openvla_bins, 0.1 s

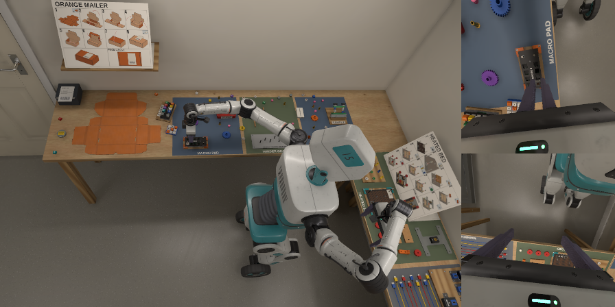R 618 340 1422, -10 50 86, -8 -86 50, 128. L -224 -83 1793, -10 50 86, 8 87 -49, 14. Base. Camera 2394, 10 -51 -86

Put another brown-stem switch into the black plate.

128 128 128 128 128 128 255 128 128 128 128 128 128 1 131 128 128
